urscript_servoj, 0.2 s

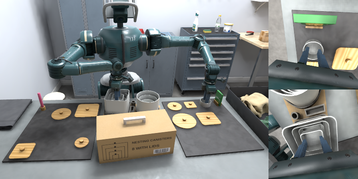R joints 85 28 -95 129 -98 88 29, 289 -61 100, 0 -1 -100, 95 -30 0, 44. L joints 104 92 -121 103 -94 74 -93, 343 500 49, -1 0 -100, 97 -26 -1, 29. Torso joints 428. Base. Camera 1248 -148 696, -85 17 -49, 19 98 0
servoj([1.4808, 0.4838, -1.6578, 2.2581, -1.7096, 1.5319, 0.5142]) # right
rq_move(153) # right
servoj([1.8083, 1.6041, -2.1095, 1.7988, -1.6486, 1.2850, -1.6264]) # left
rq_move(188) # left
set_torso([0.428])
set_base([0.000, 0.000, 0.0000])

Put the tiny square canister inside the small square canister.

servoj([1.4132, 0.4829, -1.7260, 2.2354, -1.8197, 1.4884, 0.5074]) # right
rq_move(148) # right
servoj([1.7951, 1.5971, -2.1182, 1.7929, -1.6508, 1.2614, -1.6252]) # left
set_base([0.000, 0.000, 0.0002])
